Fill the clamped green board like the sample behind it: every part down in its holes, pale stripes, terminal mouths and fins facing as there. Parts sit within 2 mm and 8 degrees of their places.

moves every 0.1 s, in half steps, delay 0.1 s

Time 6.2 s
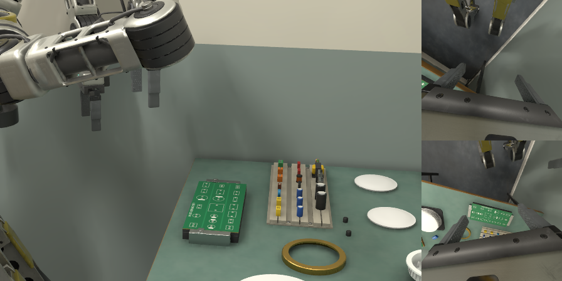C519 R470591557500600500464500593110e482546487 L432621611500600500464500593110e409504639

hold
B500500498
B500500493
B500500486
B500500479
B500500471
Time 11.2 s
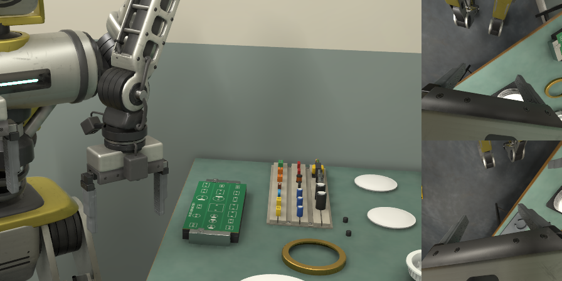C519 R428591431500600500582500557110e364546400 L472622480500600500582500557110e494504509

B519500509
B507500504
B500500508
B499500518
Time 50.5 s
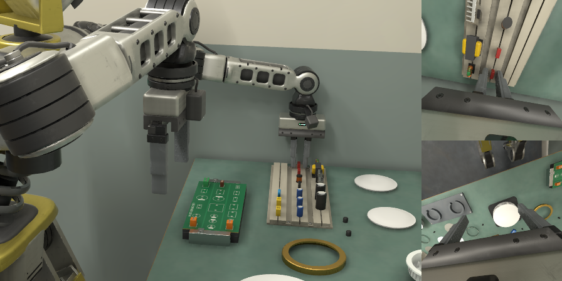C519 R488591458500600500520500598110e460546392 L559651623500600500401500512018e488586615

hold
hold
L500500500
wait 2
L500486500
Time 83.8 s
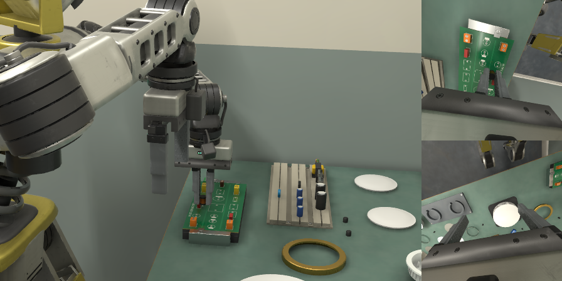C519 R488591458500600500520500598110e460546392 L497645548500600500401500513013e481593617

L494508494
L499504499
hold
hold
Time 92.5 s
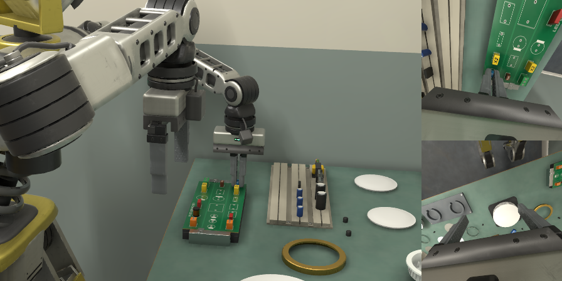C519 R488591458500600500520500598110e460546392 L519648584500600500401500513005e466575629

L500502500500500500508
hold
hold
L500494500
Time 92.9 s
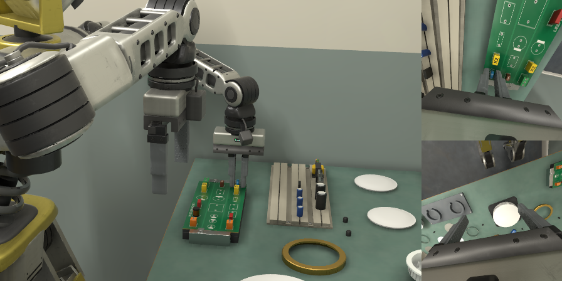C519 R488591458500600500520500598110e460546392 L519649584500600500401500513013e466575629

L500484500
L501474501
L503470500
L513476502
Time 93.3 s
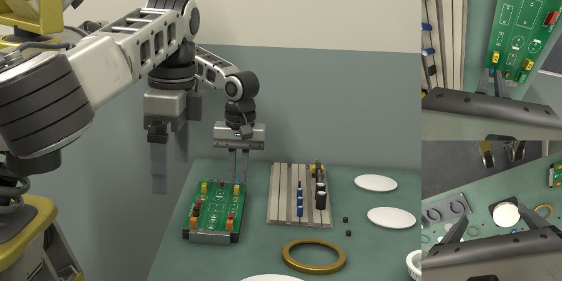C519 R488591458500600500520500598110e460546392 L519644584500600500401500513013e465574630

L528488503
L554496507
L579500510e549536475
L595502512500500500505
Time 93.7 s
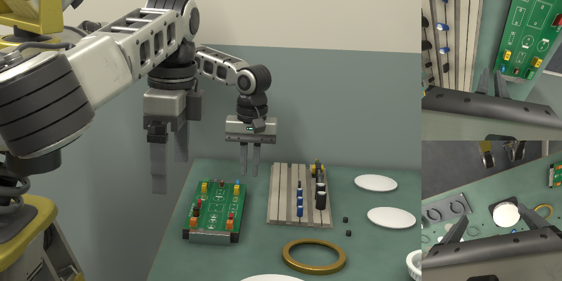C519 R488591458500600500520500598110e460546392 L530642586500600500401500513013e471579627

L603500512
L596504510
L582510510
L558514508
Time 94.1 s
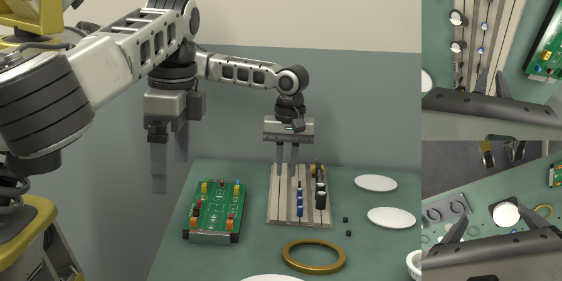C519 R488591458500600500520500598110e460546392 L550643588500600499401500513018e484587617

L532516505
L514514503
L504508501
hold
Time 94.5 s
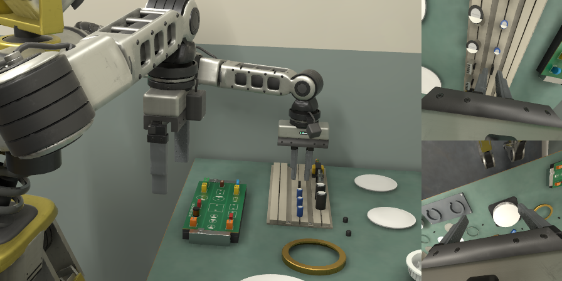C519 R488591458500600500520500598110e460546392 L555646588500600500401500513018e487588615

hold
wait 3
L500504500
L500508500
L500518500
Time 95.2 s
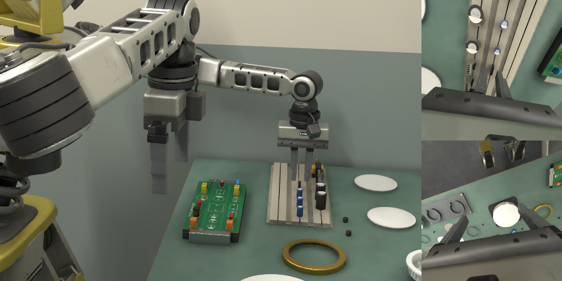C519 R488591458500600500520500598110e460546392 L554646588500600500401500513018e487589614

L500524500
L500520500
L499512501
L500506500
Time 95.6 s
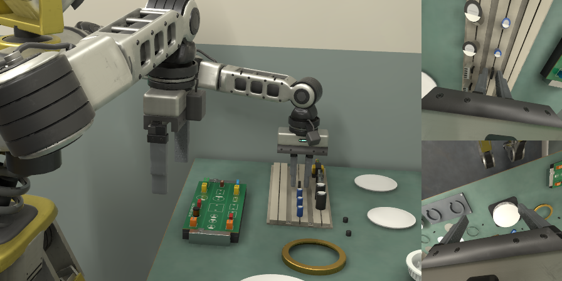C519 R488591458500600500520500598110e460546392 L554650588500600500401500513018e487590614

L500502500
L500500500500498500500
L500500500500498500482
hold
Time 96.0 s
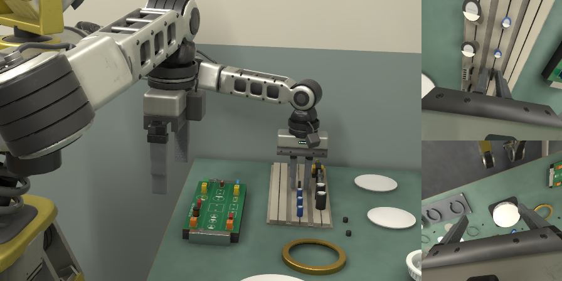C519 R488591458500600500520500598110e460546392 L554651588500600500401500512018e487590614

hold
hold
hold
hold
L500488500
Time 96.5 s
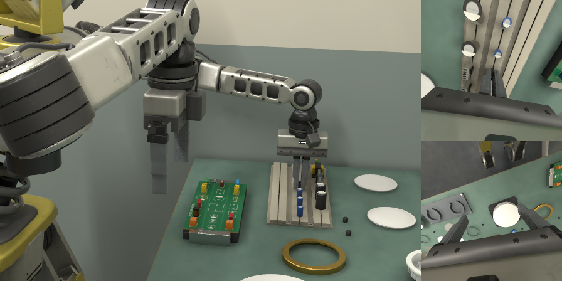C519 R488591458500600500520500598110e460546392 L554651588500600500401500512005e487590614

L496474499
L485456493
L468448481
L444462468
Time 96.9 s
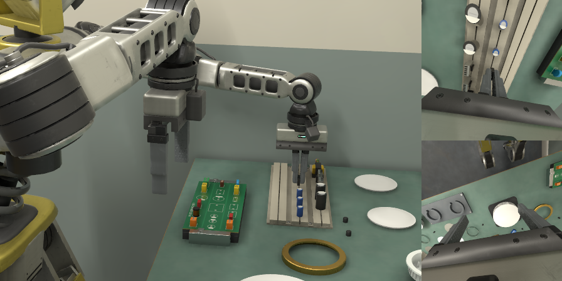C519 R488591458500600500520500598110e460546392 L552644587501600500401501512005e485587617

L422484456
L406496449
L402500445
L403502446
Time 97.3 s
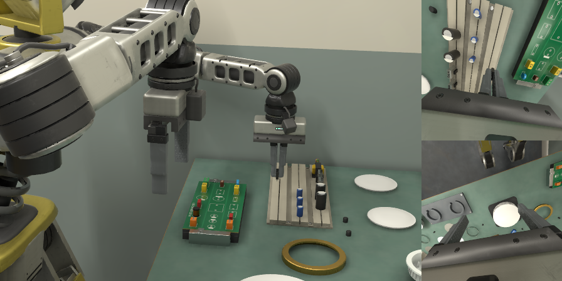C519 R488591458500600500520500598110e460546392 L535640578501600500401501512005e477584623

L412504452
L433514462
L457526472499502501500
L479526487
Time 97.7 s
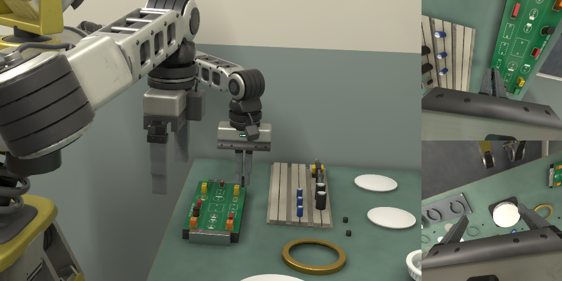C519 R488591458500600500520500598110e460546392 L518642568500600500401500512005e474583625

L493520496
L499512499
L500504500
hold
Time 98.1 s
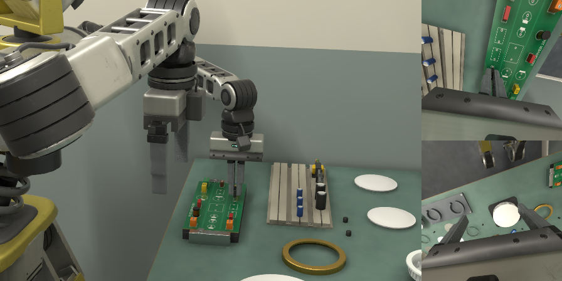C519 R488591458500600500520500598110e460546392 L517646567500600500401500513005e473584625

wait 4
L500502500
L500506500
L500510500
L500510500
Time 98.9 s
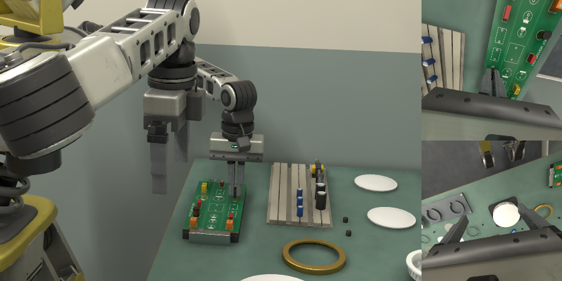C519 R488591458500600500520500598110e460546392 L517647567500600500401500513005e473584625

L500508500
hold
L500502500
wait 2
L500502500500500500510
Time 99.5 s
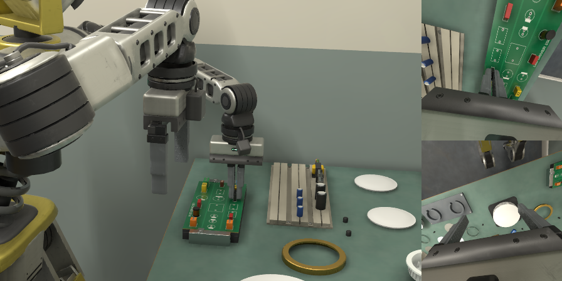C519 R488591458500600500520500598110e460546392 L517648567500600500401500513005e473585625

L500502500500500500508
hold
hold
L500494500
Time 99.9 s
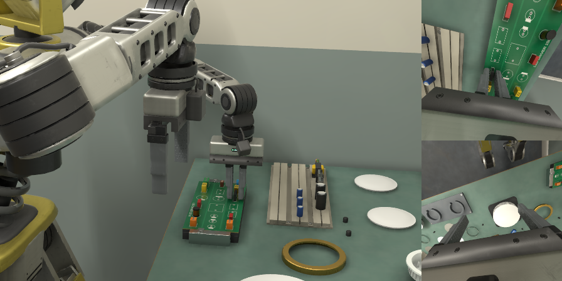C519 R488591458500600500520500598110e460546392 L517648567500600500401500513013e473585625

L500482500e501488501
L500474500e501486501
L501472501e501488501
L513478504
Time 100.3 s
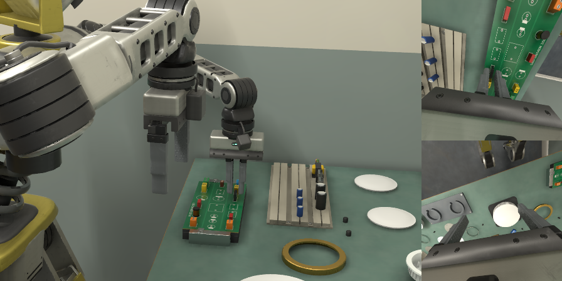C519 R488591458500600500520500598110e460546392 L517644567500600500401500513013e474582625

L532488508
L558498514
L582500521
L597500526500500500512
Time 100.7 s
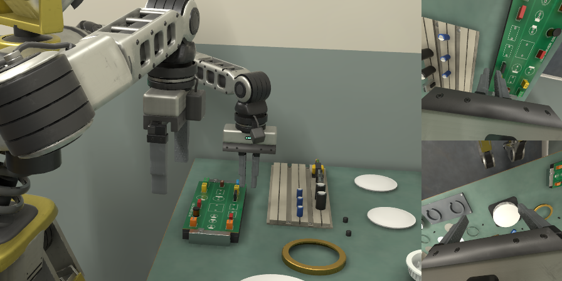C519 R488591458500600500520500598110e460546392 L528642570500600500401500513013e478585622

L604500527
L597502526
L583506523
L559510515501500499500
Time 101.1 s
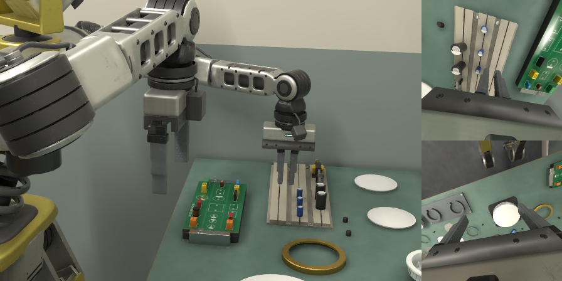C519 R488591458500600500520500598110e460546392 L549643576499600499401500513013e487589614

L534514509
L515514505
hold
hold
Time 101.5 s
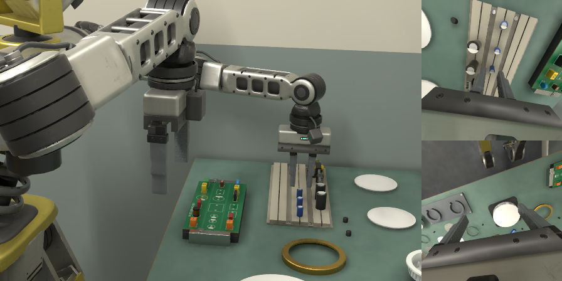C519 R488591458500600500520500598110e460546392 L553645577500600500401500513025e490591611

hold
hold
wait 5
L499504501
L497510503
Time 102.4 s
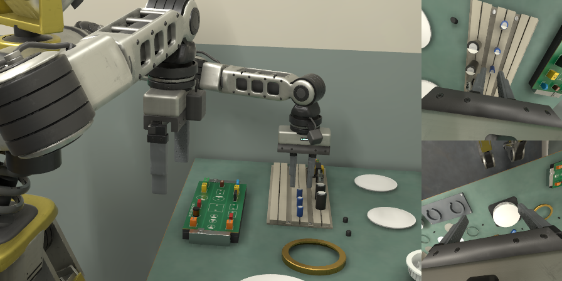C519 R488591458500600500520500598110e460546392 L553645577500600500401500513025e490591611

L499520501
L500526500
L500522500
L500514500
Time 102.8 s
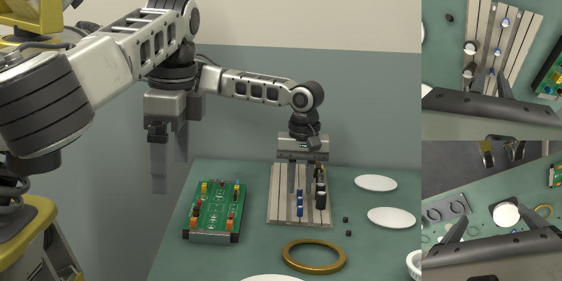C519 R488591458500600500520500598110e460546392 L553650577500600500401500513025e489592611

hold
L499502499
L500500500500500500475
hold
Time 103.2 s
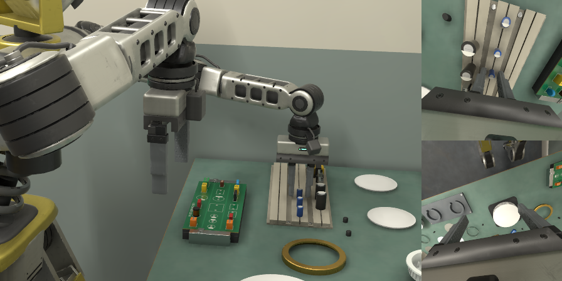C519 R488591458500600500520500598110e460546392 L553651577500600500401500513012e489592611

hold
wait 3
L499488499
L497474497500504500500
L492466494500516500500
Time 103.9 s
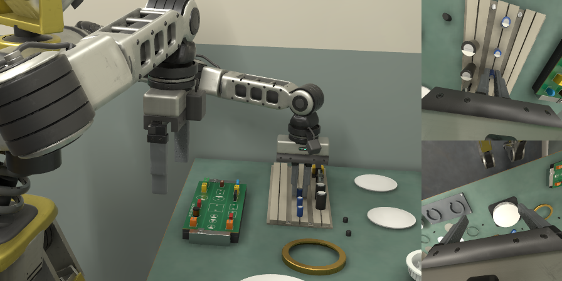C519 R488591458500600500520500598110e460546392 L553649577500600500401500513011e489592611

L482466490500534500500e496480513
L468478481500560500500e488484517
L457492472500582500500e486488517
L448502467501596501500
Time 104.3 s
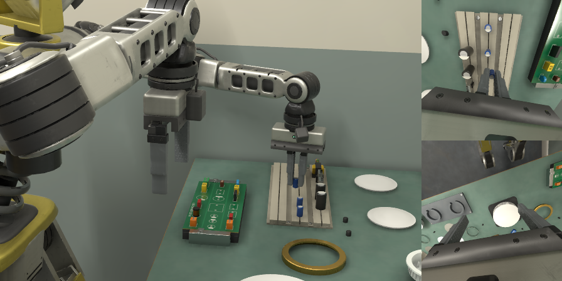C519 R488591458500600500520500598110e460546392 L548643574501600500411501545011e487588614

L447502465501602501500
L444502465499604501500
L444500465499604501500
L444500465500604500500
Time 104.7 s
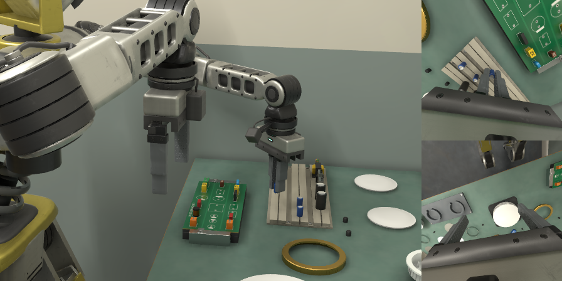C519 R488591458500600500520500598110e460546392 L536643566500600500466500594011e484587617

L445500464500604500500
L445500464500604503500
L447500465501604501500
L447500465500604500500e501494501
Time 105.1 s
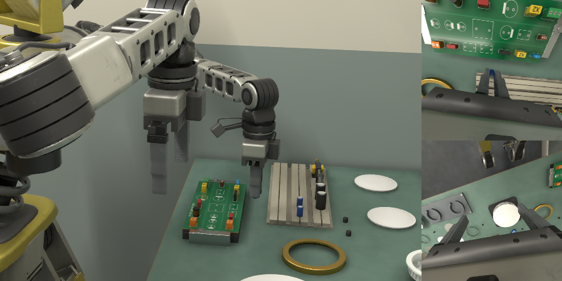C519 R488591458500600500520500598110e460546392 L524643559500600500542500591011e483587618

L445500467500604500500
L445500467499604501500
L447500465499602501500
L454502470500590500500
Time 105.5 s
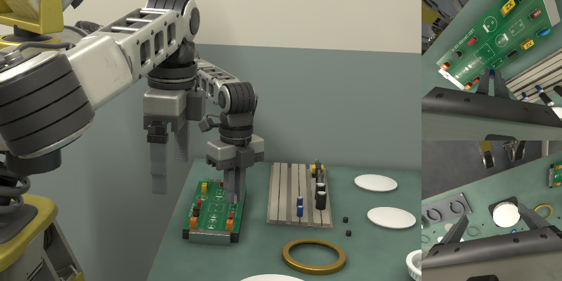C519 R488591458500600500520500598110e460546392 L512643551500600500594500535011e484587617

L462504475500572500500
L476510484500546500500
L487514493500524500500
L494510497500510500500
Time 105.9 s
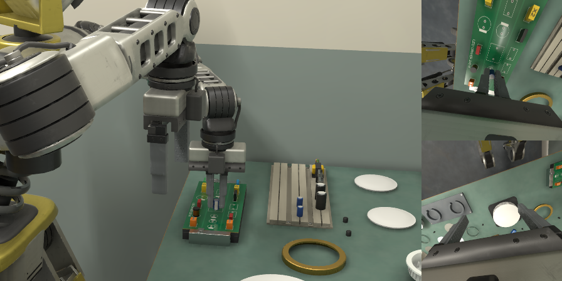C519 R488591458500600500520500598110e460546392 L505645547500600500599500490011e485589616

hold
hold
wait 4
L500502500
L500506500
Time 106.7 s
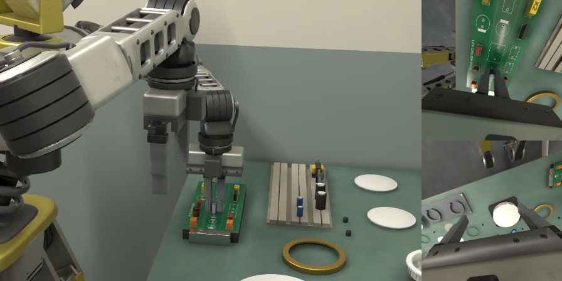C519 R488591458500600500520500598110e460546392 L505646546500600500599500487011e485589616

L500510500
L500510500
L500508500
hold
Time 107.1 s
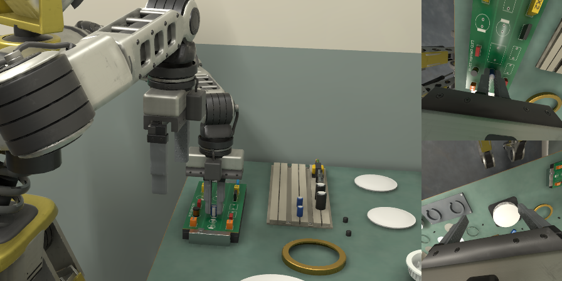C519 R488591458500600500520500598110e460546392 L505648546500600500599500487011e485590616

hold
L500502500500500500510
L500502500500500500507
L500500500
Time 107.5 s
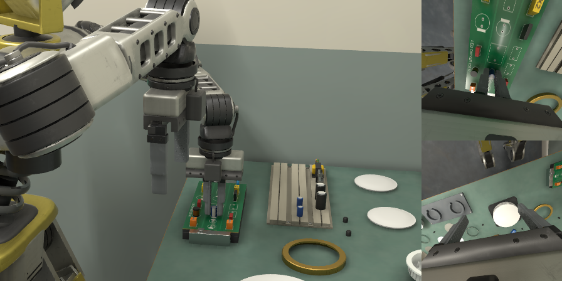C519 R488591458500600500520500598110e460546392 L505648546500600500599500487021e485590616

L500488500
L500476500
L503470500
L507470502
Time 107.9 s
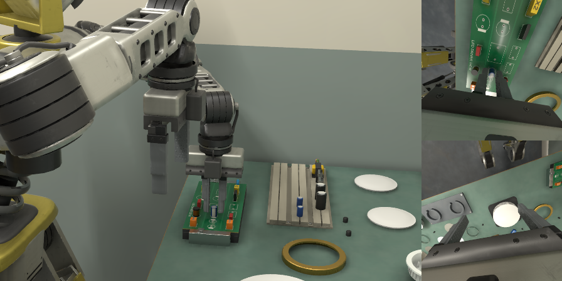C519 R488591458500600500520500598110e460546392 L505645546500600500599500487018e485589616

L524482510
L542494518
L566500528
L587500535500500500506
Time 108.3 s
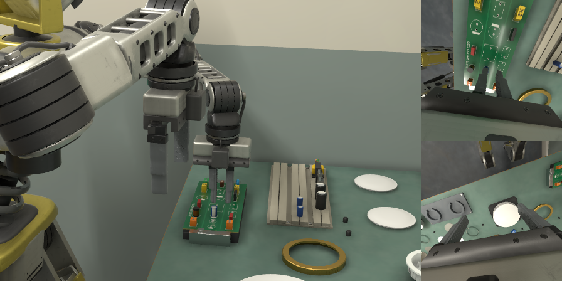C519 R488591458500600500520500598110e460546392 L511641549500600500599500487018e485587616

L601500541
L603500543
L603500543
L600500540e527492479
